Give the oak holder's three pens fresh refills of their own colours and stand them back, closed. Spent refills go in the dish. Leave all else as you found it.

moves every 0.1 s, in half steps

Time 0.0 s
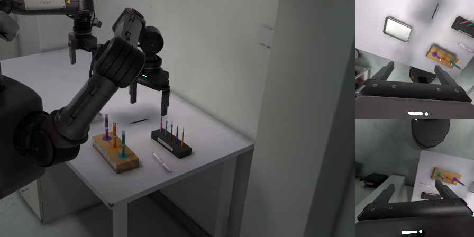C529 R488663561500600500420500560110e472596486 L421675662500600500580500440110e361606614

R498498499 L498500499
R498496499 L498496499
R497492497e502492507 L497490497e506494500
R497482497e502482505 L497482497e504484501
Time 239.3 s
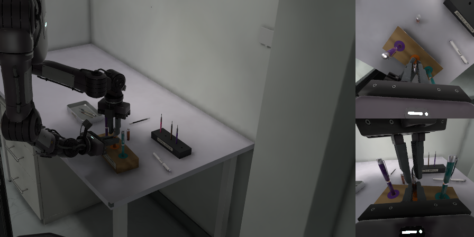C529 R457730623572521567568500427009e401661525 L455723621501600500597499475016e375661635

L498498499499384502500e508500501
L497500501502382501500e504500501
L497500501502382501500e502500501
L498500499500390500484e501500498
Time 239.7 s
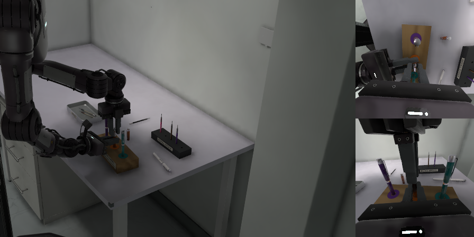C529 R457730623572521567568500427009e401661525 L455723621500600500581500559016e376661635

L498498499500432500500
L498498499500476500500
hold
hold
hold
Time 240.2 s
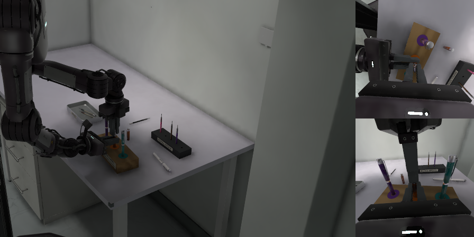C529 R457730623571521567568500427009e401661525 L454723621500600500567500574009e376661635

L498500499501508498500
L500500500501550498500
L500500500500594500500
L497500501500614500500
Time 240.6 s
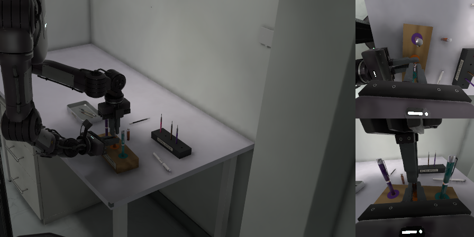C529 R457730623572521567568500427009e401661525 L455723621500600500589500545008e374661637

L498500499500618500500
L498500499500620500500
L498500499500618500500
L498500499500618500500
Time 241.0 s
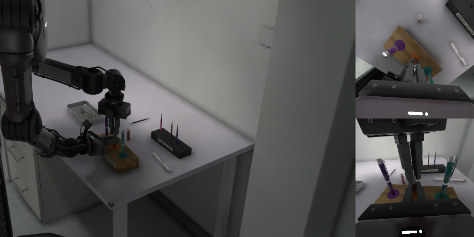C529 R457730623572521567568500427009e401661525 L455723621500600500591500458008e369660640

L497500501500618500500
L497500501500618500500
L497500501500616500500
L496500500502616501500
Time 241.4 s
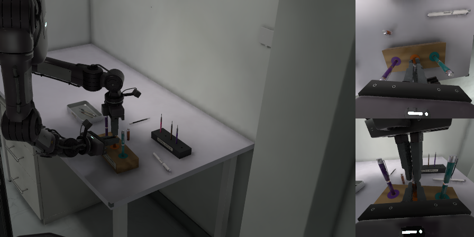C529 R457730623572521567568499427009e401661525 L455723621500600499524499403008e367660640

L496500500502616501500
L497500501500618500500
L497500501500618500500
L497500501502616501500
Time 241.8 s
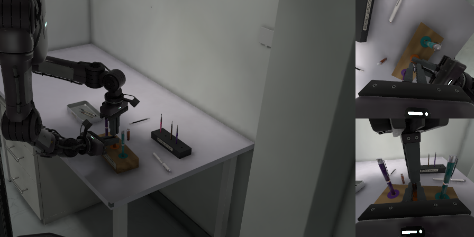C529 R457730623572521567568499427009e401661525 L455723621500600499439500421008e367660641

L497500501502616501500
L497500501500618500500
L497500501500618500500
L497500503503618499500
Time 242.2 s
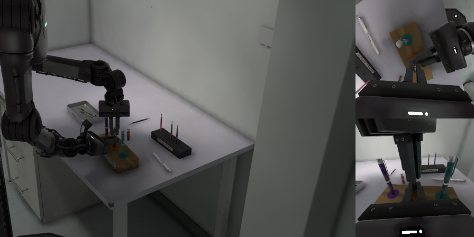C529 R457730623571521567568499427009e401661525 L455723621500600499400500498008e370660640

L499500502503618499500
L499500502502616501500
L499500502500616500500
L499500502500618500500
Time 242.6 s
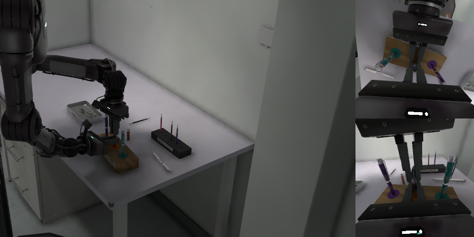C529 R457730623572521567568500427009e401661525 L454723621500600499436500577008e375661641

L499500502503618499500e518500509
L499500502501618498500e504500508
L497500501500616500500e500500504
L499500502500616500500e503500503
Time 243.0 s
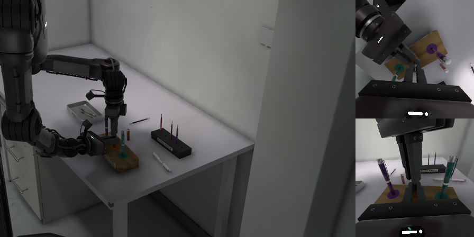C529 R457730623572521567568499427009e401661525 L454723621500600500520500598008e377661642

L499500502500610500500e507500503
L500500500502568501500
L498500499502524501500
hold
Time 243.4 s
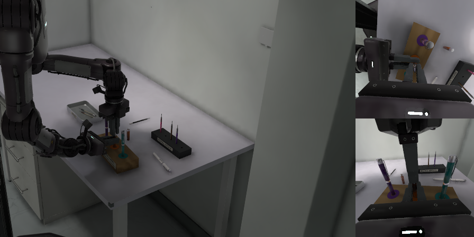C529 R457730623571521567568500427009e401661525 L455723621500600500567500574008e379661643

hold
L497500501500498500510
L498500499500498500508
hold
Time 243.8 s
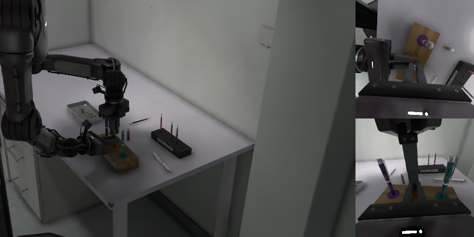C529 R457730623572521567568500427009e401661525 L454723621500600500567500575008e378661643

hold
hold
hold
L500498500501492498500
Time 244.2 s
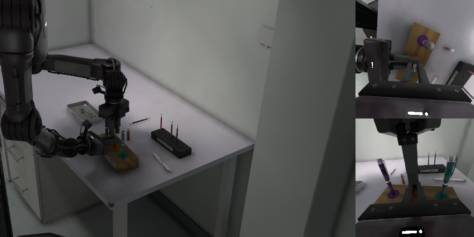C529 R457730623572521567568500427009e401661525 L454724621500600500567500575016e378661643

L500498500501452498500
L498496499500406500500
L497496497500386500500
L499498497500384500500
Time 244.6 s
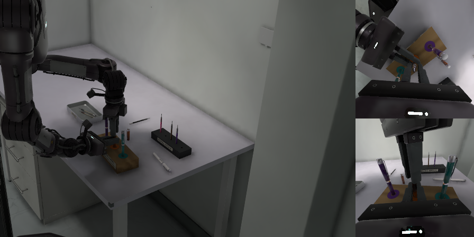C529 R457730623572521567568500427009e401661525 L454723621500600500514500599016e374660641

L498500499500384500500
L498500499501382498500
L498500499501382498500
L498498499500384500500
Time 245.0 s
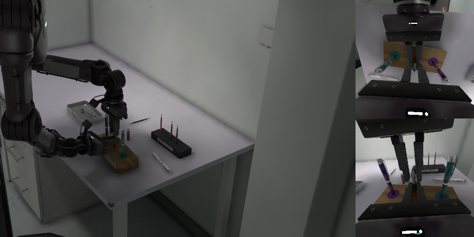C529 R457730623572521567568500427009e401661525 L454723621500600500431500573016e369660641

L500498500500384500500
L499498497500384500500
L498500499500384500500
L498500499500382500500
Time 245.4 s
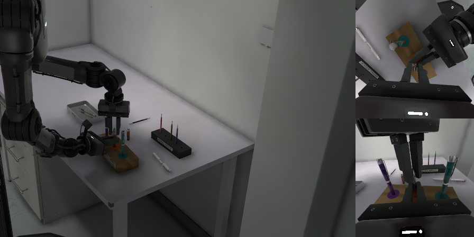C529 R457730623572521567568500427009e401661525 L454723621500600499400500493016e367660641

L500498500502382501500
L498498499502384501500
L498498499500384500500
L498500499500384500500
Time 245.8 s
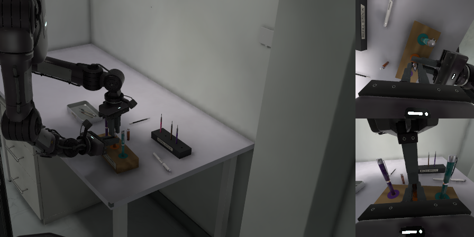C529 R457730623572521567568500427009e401661525 L454723621500600500443500418016e367660641

L498500499500384500500
L501498498500382500500
L500498500502382501500e524506494
L498500499502384501500
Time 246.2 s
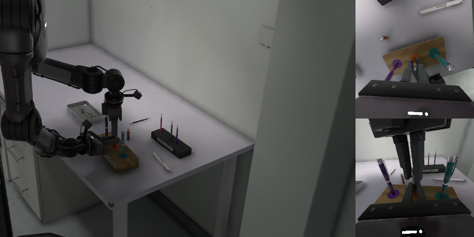C529 R457730623572521567568500427009e401661525 L455723621500600500529500404016e370660639

L498500499500384500500
L498498499500382500500
L498498499500382500500
L498498499500384500500e522502487
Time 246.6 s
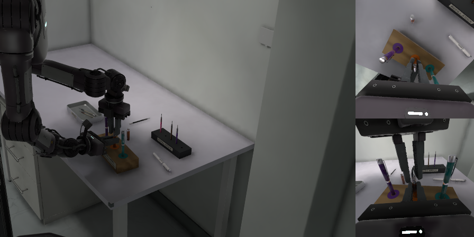C529 R457730623572521567568500427009e401661525 L455723621500600499593500463016e374661636

L498498499502384501500e515502495
L498500499502384501500e506500502
L497500501500384500500e500500500
L497500501500390500484e500500500
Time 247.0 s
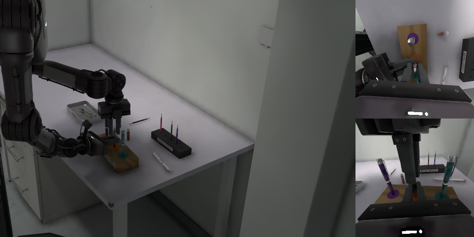C529 R457730623572521567568500427009e401661525 L455723621500600500588500548016e376661635

L498498499500432500500
L498498499500476500500
hold
hold
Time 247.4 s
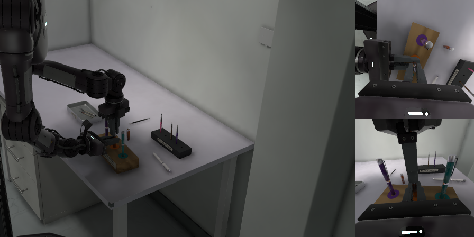C529 R457730623572521567568500427009e401661525 L454723621500600500569500572009e376661635

hold
L500500500500508500500
L500500500500550500500
L498500499501594498500
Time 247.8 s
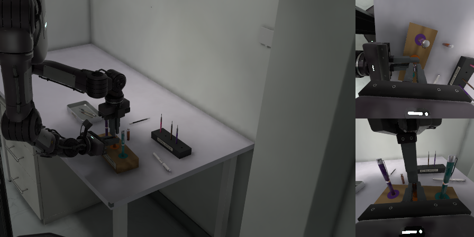C529 R457730623572521567568500427009e401661525 L455723621500600500580500560008e375661636

L498500499501614498500
L498500499500618500500
L498500499500618500500
L498500499500616500500
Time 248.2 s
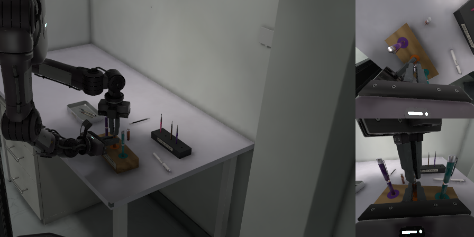C529 R457730623572521567568500427009e401661525 L455723621500600500597500477008e370660639

L498500499500616500500
L497500501500618500500
L496500500500618500500
L496500500500616500500
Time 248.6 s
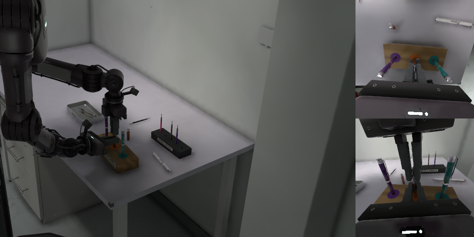C529 R457730623572521567568499427009e401661525 L455723621500600499543499410008e367660640

L496500500502616501500
L497500501502618501500
L497500501502618501500
L497500501500616500500
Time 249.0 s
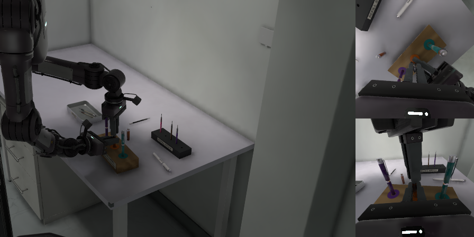C529 R457730623572521567568499427009e401661525 L455723621500600500456500410008e367660641

L497500501500616500500
L497500501502616501500
L497500503502616501500
L497500503500616500500
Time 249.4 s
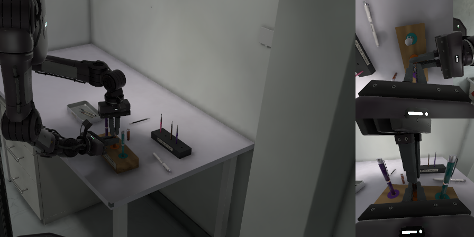C529 R457730623571521567568499427009e401661525 L455723621500600499403500477008e369660641

L499500504503616499500
L499500504503616499500
L499500504502618501500
L499500502502618501500
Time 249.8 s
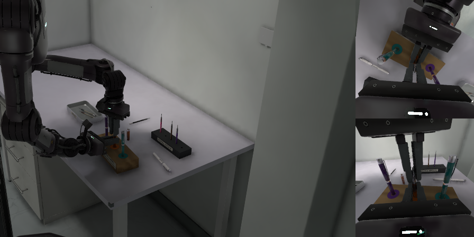C529 R457730623572521567568499427009e401661525 L454723621500600499421500562008e373661641

L499500502502616501500
L499500502500616500500e519500507
L499500502500616500500e503500503
L497500501501618498500e500500504
